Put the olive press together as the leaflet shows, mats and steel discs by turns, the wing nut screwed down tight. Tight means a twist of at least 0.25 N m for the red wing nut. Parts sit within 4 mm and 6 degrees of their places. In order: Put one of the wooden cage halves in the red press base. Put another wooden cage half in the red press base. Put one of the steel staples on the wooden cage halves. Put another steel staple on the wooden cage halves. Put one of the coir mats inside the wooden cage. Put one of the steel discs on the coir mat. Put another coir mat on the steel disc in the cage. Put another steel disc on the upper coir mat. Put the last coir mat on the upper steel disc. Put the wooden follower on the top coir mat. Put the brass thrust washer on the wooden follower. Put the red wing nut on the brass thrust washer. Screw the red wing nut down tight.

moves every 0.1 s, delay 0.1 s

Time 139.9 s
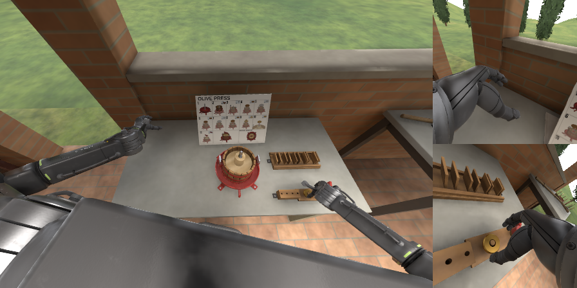C556 R614673299500600500578500562062t513502605i520577606m506576605r492533556l482533550e615590222 L427621361543566562578507438063t513498604i520424605m506423605r492466556l482467550e377575266

hold
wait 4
L501499498
hold
hold
L500500499
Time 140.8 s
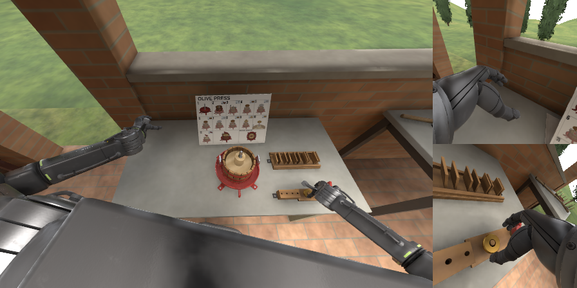C556 R614673299500600500578500562062t513502605i520577606m506576605r492533556l482533550e615590222 L427621361542566562579507439063t513498604i520424605m506423605r492466556l482467550e378575266

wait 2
R500504499
R500510499
R500519499
R499524499t500502500i500498500m500497500
R499523499t500504500i500496500m500495500
